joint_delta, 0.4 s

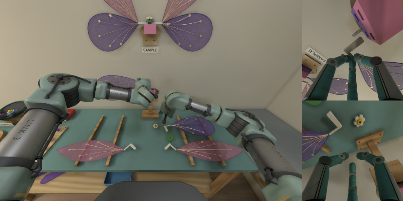R joints 77 27 -76 98 79 -99 57, 637 -94 136, 56 7 -83, 60 65 46, 24, tips 0 -20 147, 17 10 147, -17 10 146. L joints 103 15 -112 96 43 -96 130, 723 53 326, 99 8 -10, -11 13 -99, 1, tips 0 12 146, 4 -5 144, -6 -4 146. Torso joints 324. Base. Head 0 34. Camera 116 -1 596, 82 0 -57, 0 -100 0

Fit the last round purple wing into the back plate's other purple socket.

R527472492370680445562501t500500499i500500500m500500500 L497496495492478503507523t500476485i476517478m527517476 B500500500
